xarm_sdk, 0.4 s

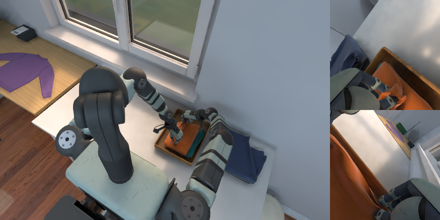R 587 -16 71, 2 12 -99, 1 99 12, 1, tips 12 37 102, 19 51 107, 1 50 107, -11 41 103. L 437 -11 74, 1 14 -99, 0 99 14, 0, tips 17 -40 102, 18 -52 107, 1 -45 105, -11 -42 102. Base. Camera -56 -163 1028, 55 25 -80, 50 -87 7
right.set_servo_cartesian([587.1, -15.5, 71.4, 172.9, 1.3, 179.5])
right.set_gripper_position(8)
right.move_thumb(12.2, 37.0, 102.4)
right.move_index(18.8, 50.6, 107.0)
right.move_middle(0.6, 50.1, 106.7)
right.move_ring(-11.0, 41.1, 103.4)
left.set_servo_cartesian([436.8, -10.7, 74.2, 172.2, 0.4, 179.7])
left.set_gripper_position(0)
left.move_thumb(16.6, -39.8, 101.7)
left.move_index(18.2, -52.5, 106.9)
left.move_middle(0.6, -45.4, 104.7)
left.move_ring(-10.8, -41.7, 102.4)
base.move(0.0, 0.0, 0.0)

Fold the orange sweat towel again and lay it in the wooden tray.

right.set_servo_cartesian([587.3, -11.9, 62.6, 172.6, 1.6, 179.4])
right.set_gripper_position(0)
right.move_thumb(19.1, 71.5, 78.0)
right.move_index(15.7, 19.7, 90.6)
right.move_middle(4.7, 33.3, 97.5)
right.move_ring(-10.5, 39.1, 102.6)
left.set_servo_cartesian([435.9, -6.2, 64.6, 171.7, 0.5, 179.7])
left.move_thumb(19.0, -72.1, 78.3)
left.move_index(15.3, -20.8, 90.7)
left.move_middle(3.9, -33.6, 98.0)
left.move_ring(-10.5, -40.6, 102.0)
base.move(-0.1, 0.3, 0.0)
